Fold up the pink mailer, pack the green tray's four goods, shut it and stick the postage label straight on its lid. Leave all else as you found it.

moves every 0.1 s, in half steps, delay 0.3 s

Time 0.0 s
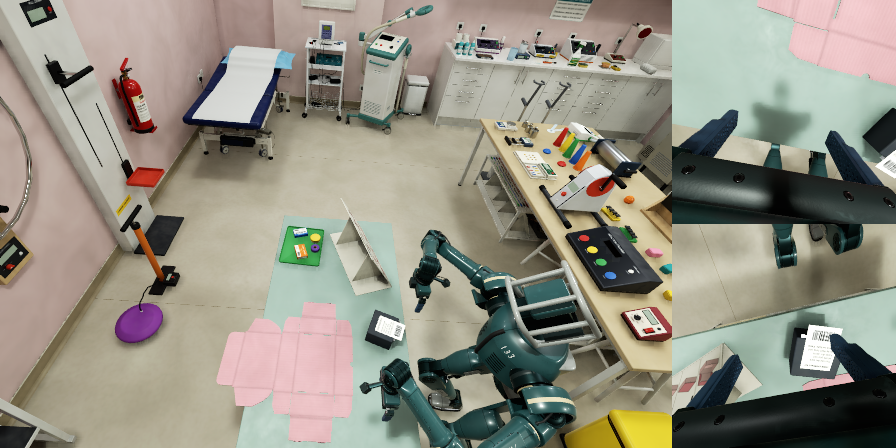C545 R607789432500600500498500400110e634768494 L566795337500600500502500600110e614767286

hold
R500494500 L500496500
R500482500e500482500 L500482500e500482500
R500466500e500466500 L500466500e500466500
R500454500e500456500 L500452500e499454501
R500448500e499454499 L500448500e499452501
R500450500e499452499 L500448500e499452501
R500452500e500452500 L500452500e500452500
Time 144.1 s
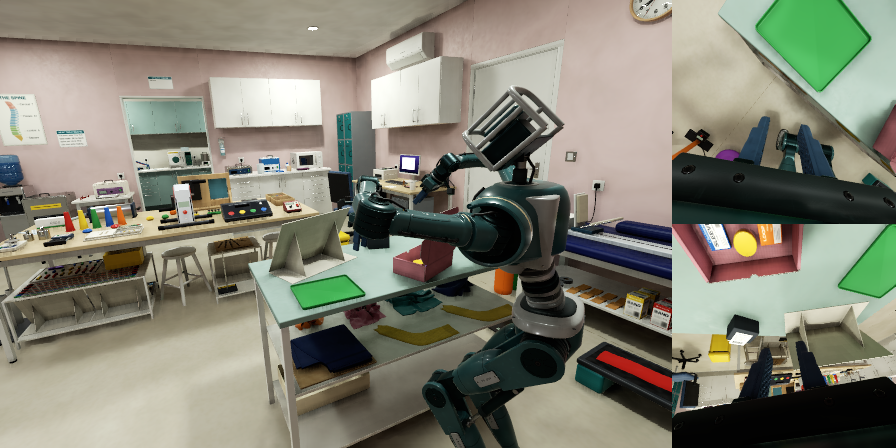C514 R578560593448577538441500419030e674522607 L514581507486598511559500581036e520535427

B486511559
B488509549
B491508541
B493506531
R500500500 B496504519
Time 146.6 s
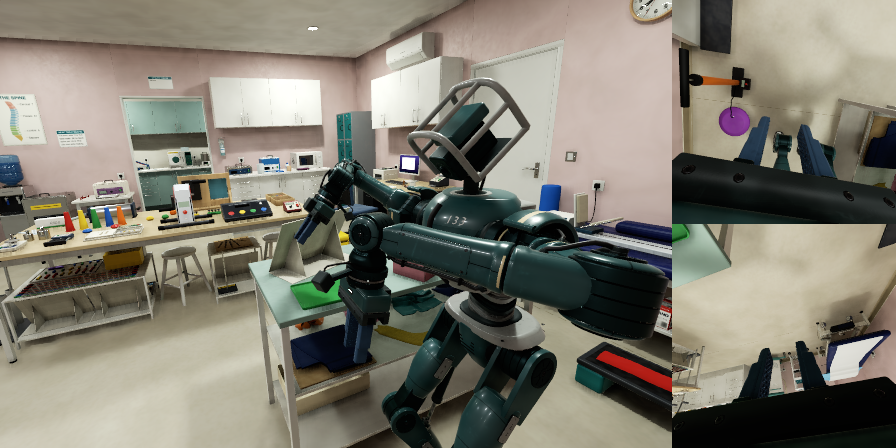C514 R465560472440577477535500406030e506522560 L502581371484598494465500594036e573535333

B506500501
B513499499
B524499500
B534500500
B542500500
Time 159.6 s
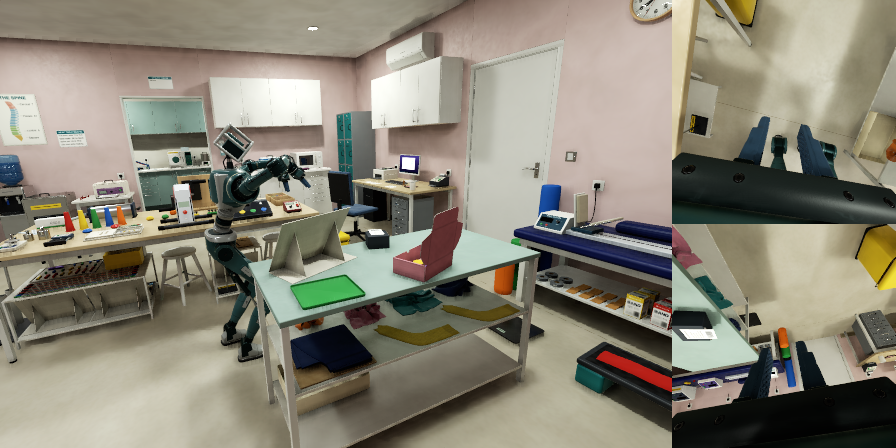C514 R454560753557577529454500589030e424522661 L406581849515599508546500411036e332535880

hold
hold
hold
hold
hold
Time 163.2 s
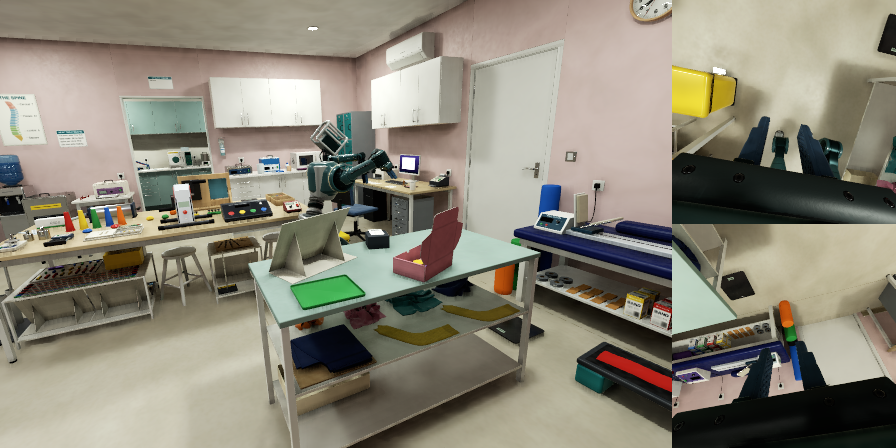C514 R600560811559576526460500592030e564522722 L558581911516598507540500408036e486535946

B556500499
B552500499
B547501499
B542501499
B538500499
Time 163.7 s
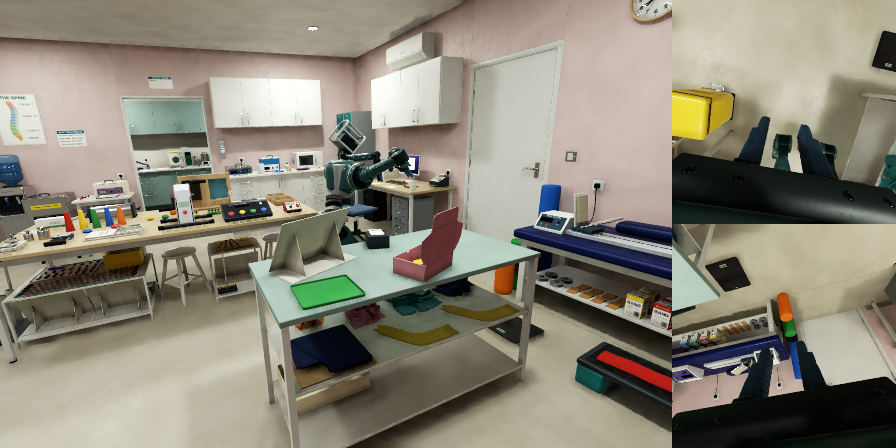C514 R630560824559577525461500592030e593522735 L589581923516598507539500408036e517535959

B533500499
B528500499
B522500500
B517500500
B512500500
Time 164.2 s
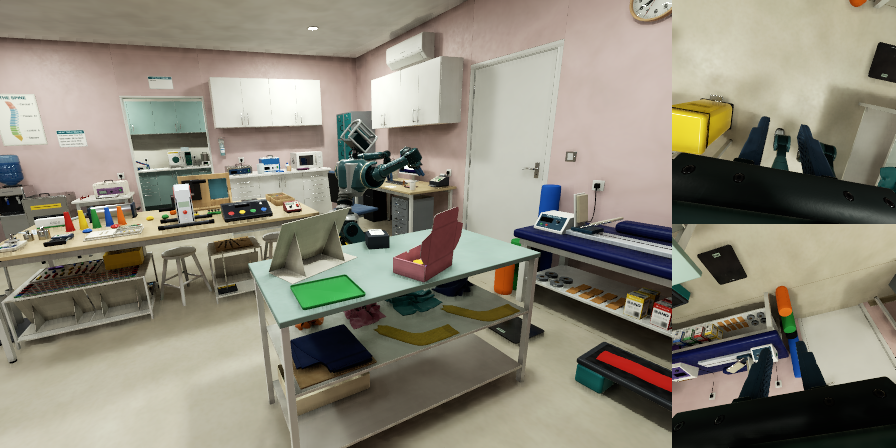C514 R651560832559577525461500592030e613522743 L610581932516598507539500408036e538535968

B506500500
B503500497
B504501489
B508502477
B513503464
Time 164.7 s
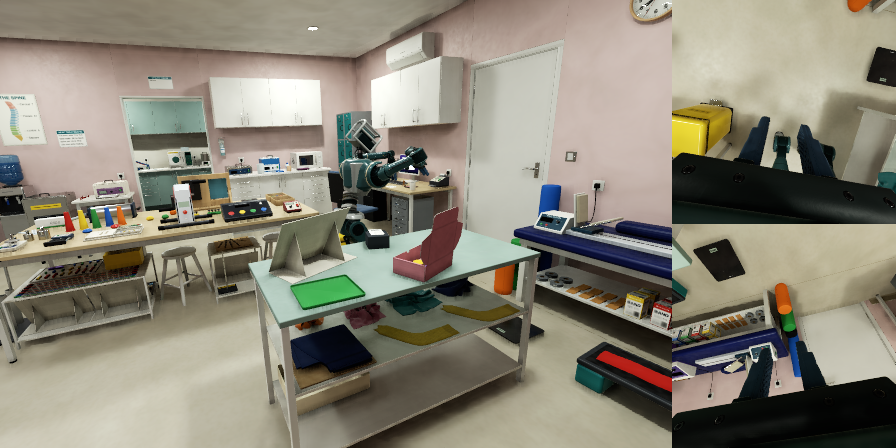C514 R658560836559577525461500592030e621522747 L618581935516598507539500408036e545535971

B518504452
B522505442
B524505435
B526505428
B528505424
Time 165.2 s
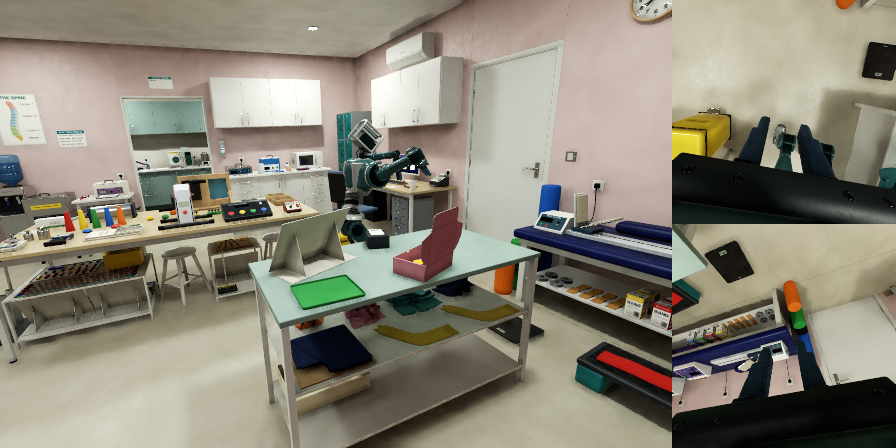C514 R661560826562576519471500596030e615522741 L631581929517598505529500404036e563535972

B529505423
B528505423
B527505424
B526505428
B524504436
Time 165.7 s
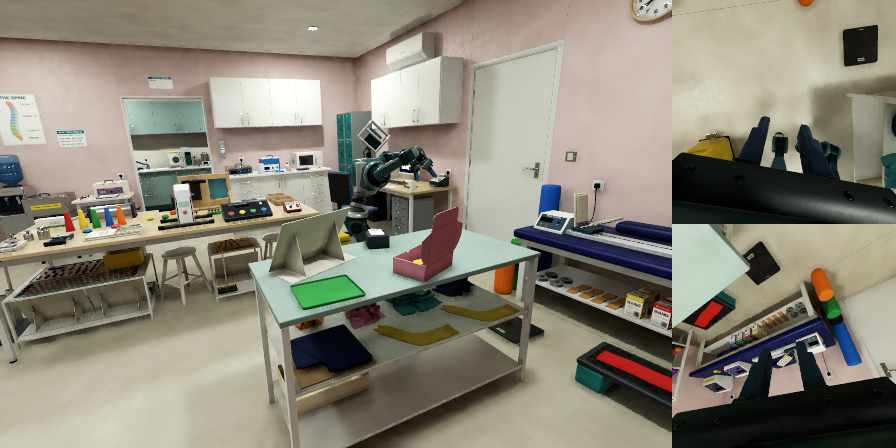C514 R665560800564576502497500600030e599522730 L663581908517598500503500400036e609535967

B521504444
B517504453
B512503465
B508502476
B504501489
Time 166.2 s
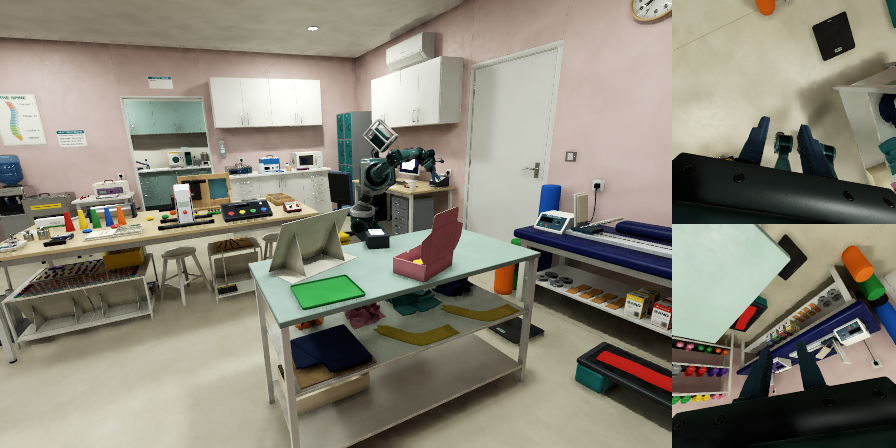C514 R662560775563577486522500598030e580522724 L687581879517599496478500402036e650535950

B502500493
B503500488
B507500476
B511499464
B514499454
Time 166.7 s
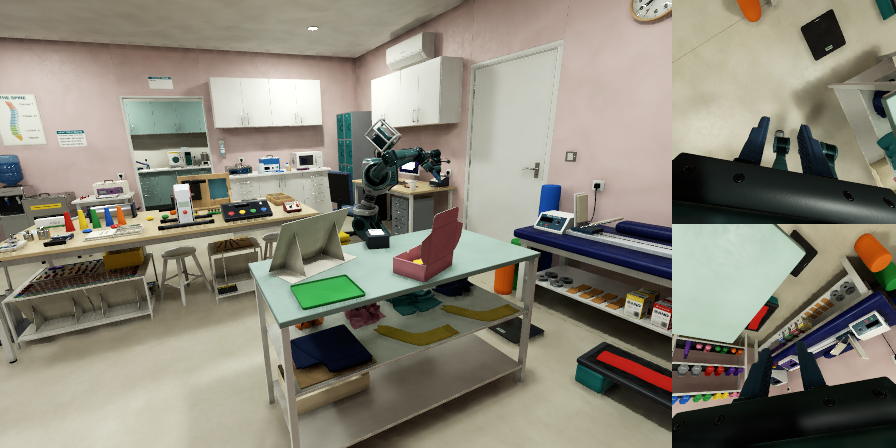C514 R660560767561576481530500595030e574522723 L693581869517598495470500405036e662535943

B517499445
B520499437
B521498431
B522498426
B523498421
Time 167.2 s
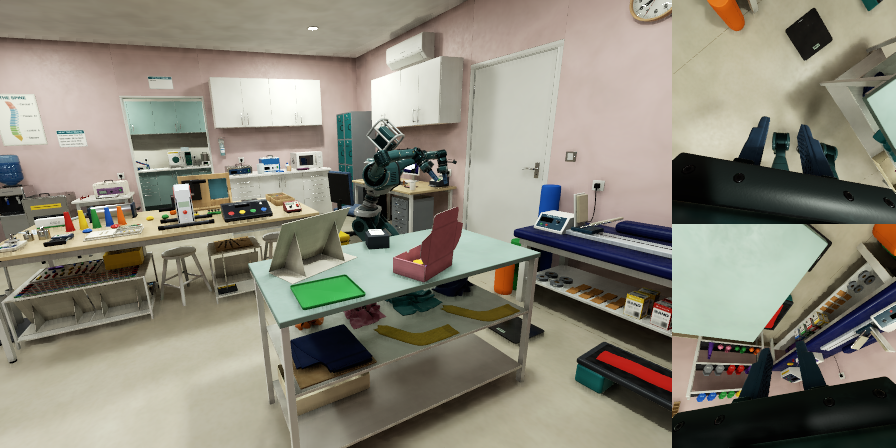C514 R652560753558576472543500590030e561522721 L700581849516598492457500410036e679535927

B524498420
B524498420
B524498422
B523498424
B522498428
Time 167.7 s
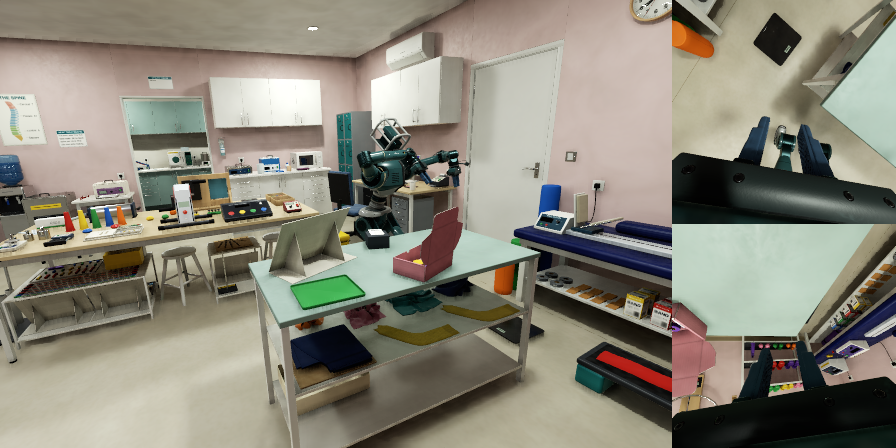C514 R632560728548576457566500575030e536522723 L705581808513598488434500425036e706535888

B519498436
B517499443
B514499451
B512500461
B509500472
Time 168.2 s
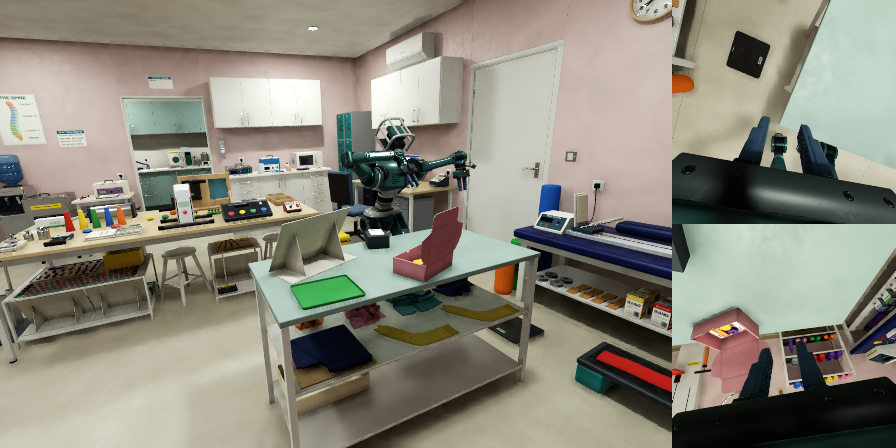C514 R607560710535577446584500554030e513522731 L699581767509599486416500446036e721535844

B505500483
B502500493
hold
hold
hold
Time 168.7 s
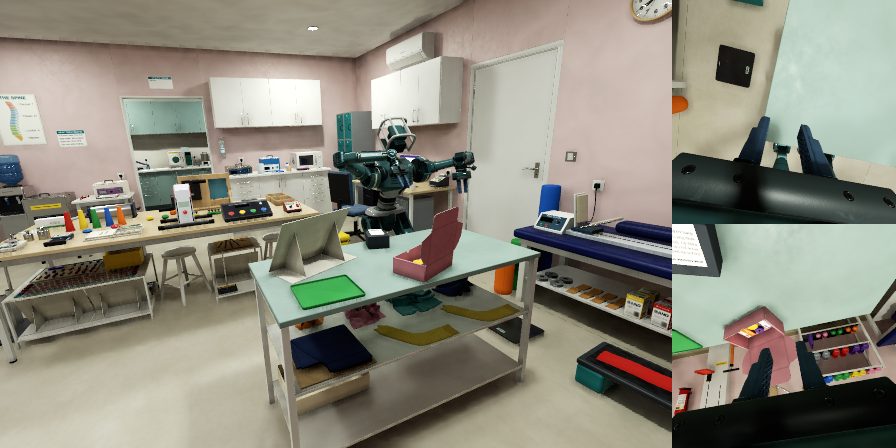C514 R594560704527577442590500543030e503522737 L692581748507599484409500458036e724535822

hold
hold
R503498497
R509494489498496501500
R519490478498492501500e511506488
R528484467496490499500e517512480
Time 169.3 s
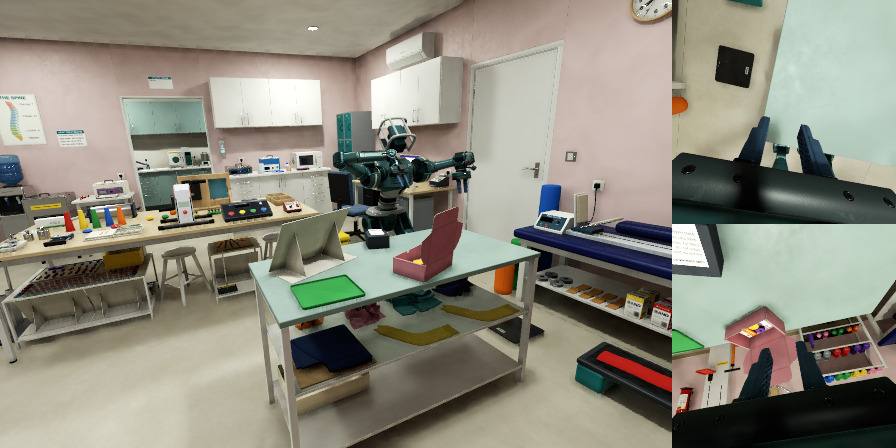C514 R593560704527576442591500542030e503522738 L691581748507598484409500458036e725535822

R537480454496488499500e524512476
R544478445493486498500e530514473
R550478435493482498500e535522469
R552480427493482498500e537532464
R551484418493482498500e543538462
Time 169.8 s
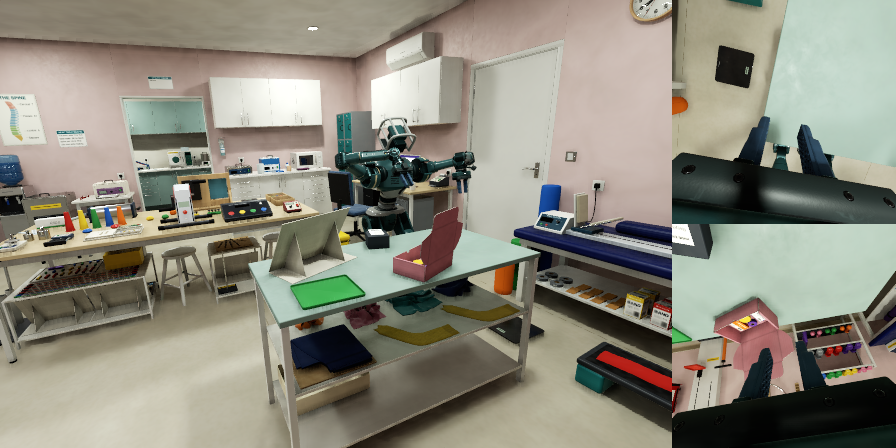C514 R599557697531575442587501549030e507523734 L691581748507598484409500458036e725535822

R550494413493482496500e544544464
R546504407493482496500e544550466
R538518401493484496500e545560468
R529536398495488497500e547572470
R516556397497490497500e541574478
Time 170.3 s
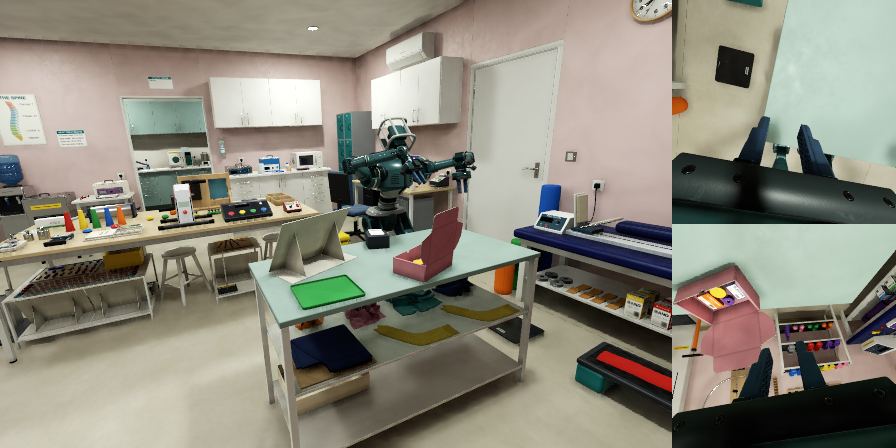C514 R613552677542571444578503562030e518531725 L691581748507598484409500458036e725535822

R502574401499492498500e541576482
R489592412502496499500e535582490
R479608421502498501500e530578495
R472622431506500505500e528576502
R467622445507500504500e524568505
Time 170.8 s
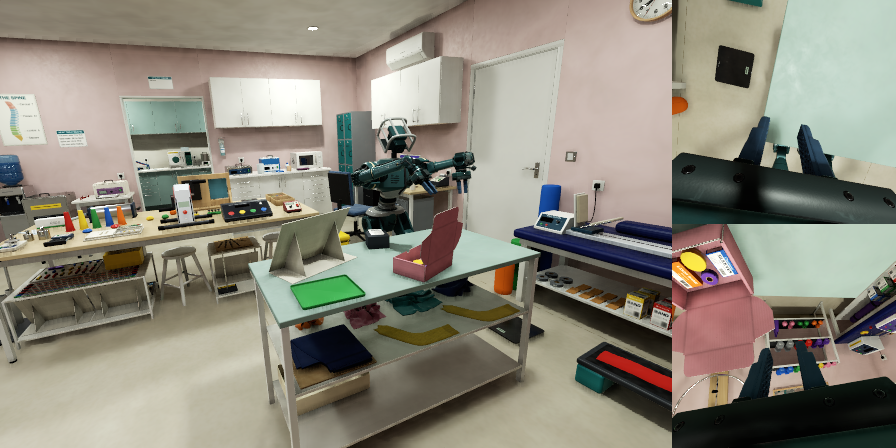C514 R619564651550569447571503571030e530549717 L691581748507598484409500458036e725535822

R466618462507502504500e521562506
R464610475506502507500e514556511
R468594484506502505500e511546509
R474572491505502503500e507534508
R484546496503500503500
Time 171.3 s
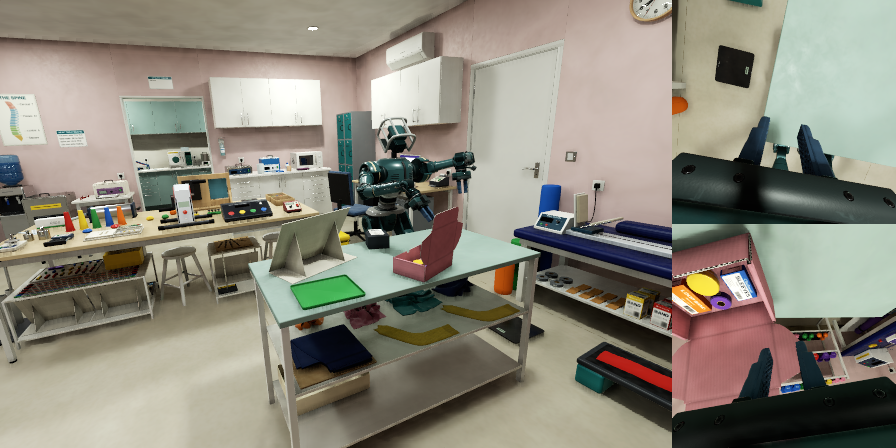C514 R612594634548573452570500571030e538568718 L691581748507598484409500458036e725535822

R494522500
hold
R500500500
hold
hold
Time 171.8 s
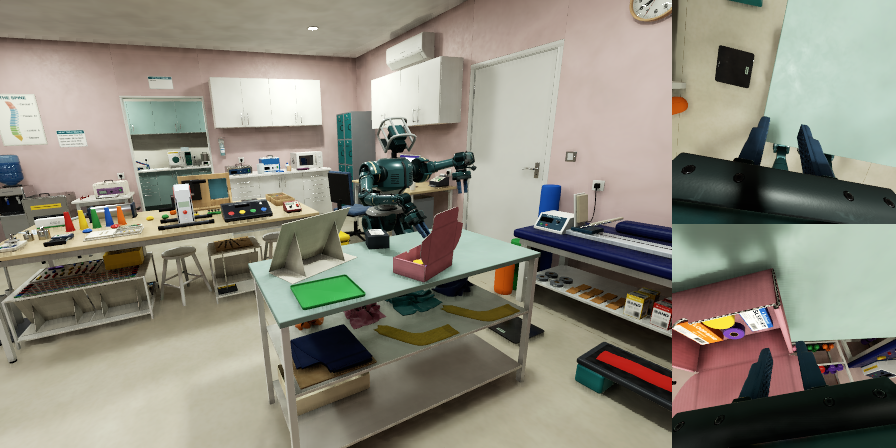C514 R606611632546576454571500571030e540576719 L691581748507598484409500458036e725535822

hold
R503518497500502500500 L501496496494486521500
R509538495 L501492489485472542500
R513552494502502499500 L502490487484468551500
R512552492500502500503 L502490487484468551500
R508546493 L502488485483468549500
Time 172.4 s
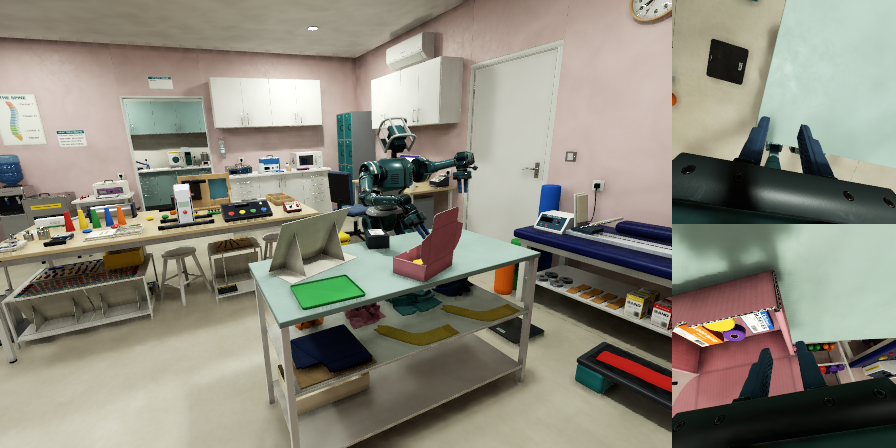C514 R606614631545576454571500570030e540576720 L691580748499598481413490452036e725536823

R505540496500500500495 L504486484483466549500
R504532499 L506486486485466550500
R500524500500500500481 L506486486487468548500
R500514500 L506486486487468548500
R499504498500500500489 L506484486489468547500
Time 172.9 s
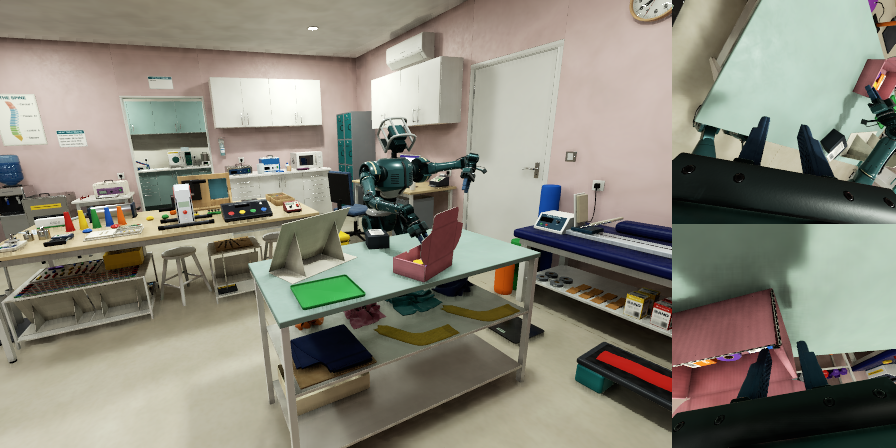C514 R609626630545577454572500570028e547580720 L692577744465585461446447434036e729544836

R500502500 L509484487491468546500
L512484484489466549500e497512538
L515480479489456562500e496512543
R501500502 L522472475489446576500e494514545
R508500514500502500500 L528470475491442584500
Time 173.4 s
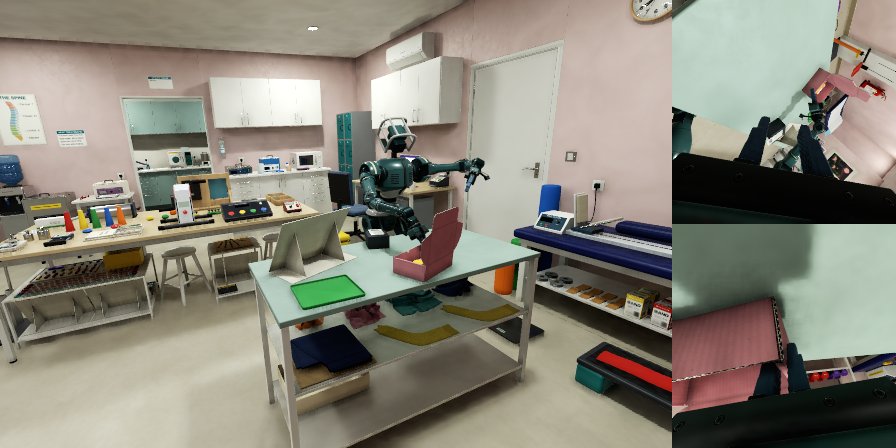C514 R609629630545577454572500570009e548581721 L694573740447560439496427432036e729550846

R520500532500504500500 L533470476495442583500
R532500551500504500500 L533472476498444580500
R540500565502504499500 L533476478500446577500
R544500573502506499500 L534478480502448572500
R547500576500506500500e482514509 L534480480504450570500
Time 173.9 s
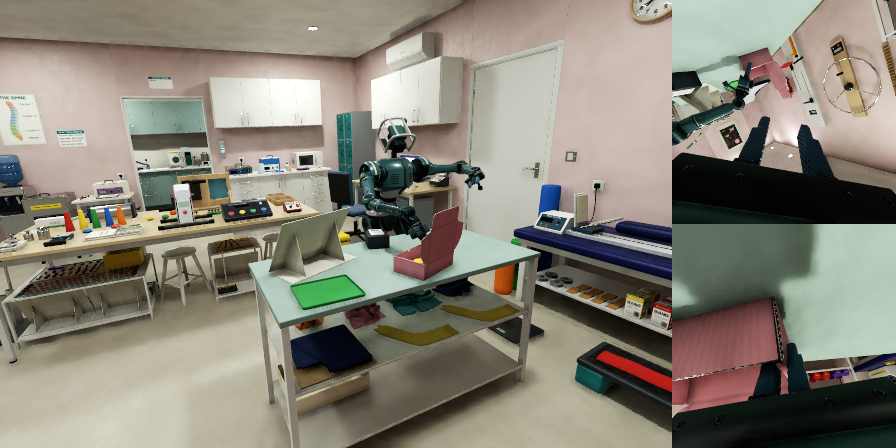C514 R612629634543577453573501568009e545583722 L701566733458519411573449455036e728554857

R548500578500506500500e490512507 L534476480505450567500
R548500578500506500500 L536486481509452566500
R550498577500506500500 L537490483510452564500
R550498577502506499500 L535492484512452563500
R550498579499508498500 L532490482514454563500
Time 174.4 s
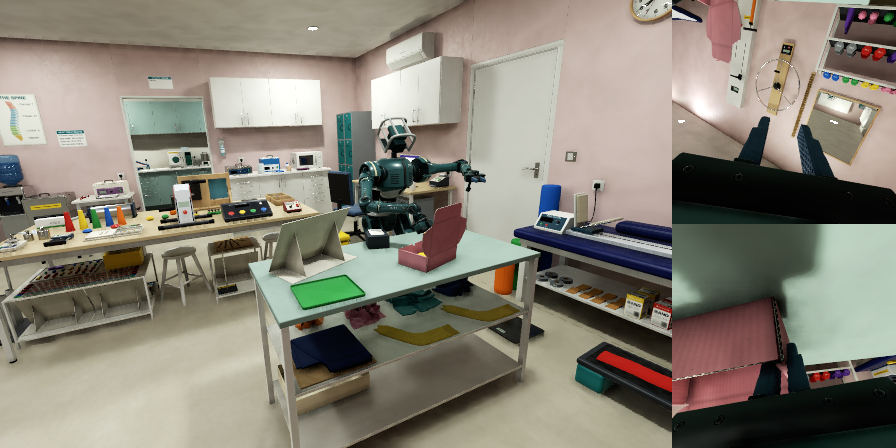C514 R624629654540577450577500563009e540588724 L710560728497507400599511498036e728551856

R551500581499508498500 L530494481518454561500
R550500579500506500500 L520506482522456560500
R550498577500506500500 L505516482525462557500
R548500578500506500500 L496522485531464556500
R550500579500506500500e543514512 L489526491536462558500e486458431
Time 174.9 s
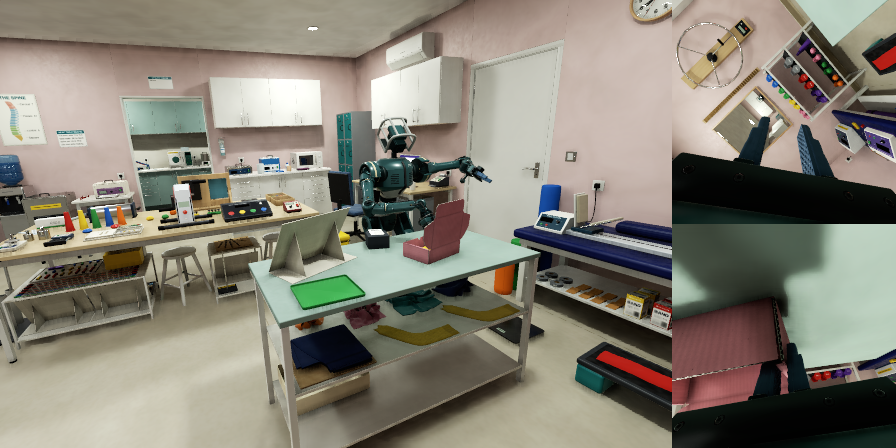C514 R637629675537577448582500558009e544593727 L719559723530529409569559541036e729545845

R550500579499506498500e548512513 L480532497543462562500e481458428
R550498579501506498500 L473536506551462566500
R548500580500506500500 L466536512558462571500
R549500582500506500500 L465532514561464572500
R550500579500508500500 L468524513551470562500
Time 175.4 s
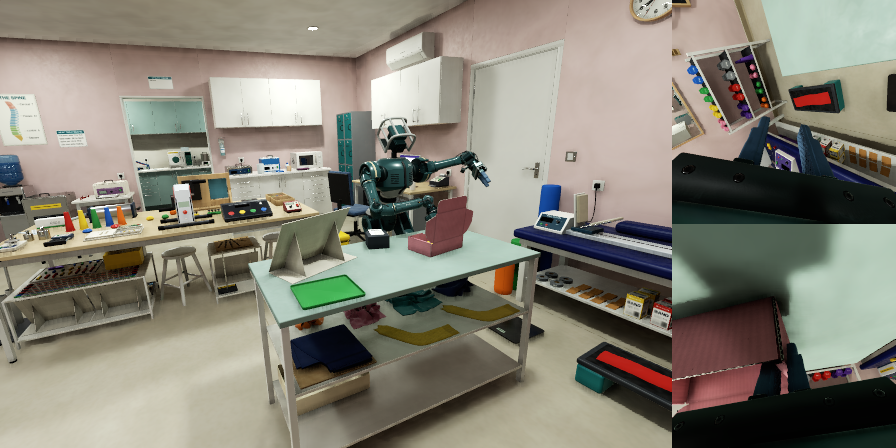C514 R650629696534577445585500552009e556598731 L716566720530572437512562577036e726535827

R550498577500508500500 L474516512542476550500
R547498576500506500500e558504529 L479510512536480546500
R544500571499504498500e554502528 L482508509533482542500
R536500560500504500500e548500530 L489504505522490527500
R532498551502504499500e541500528 L494502502509496510500
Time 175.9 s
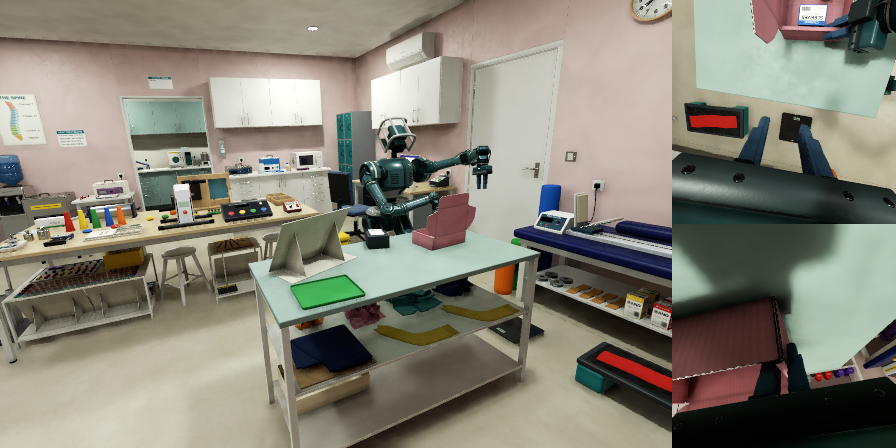C514 R663629718529577443589500546009e572602738 L708572724491598483465513593036e719533808

R524498539499504498500
R517500528
R509500516
R504500505500500500500
hold
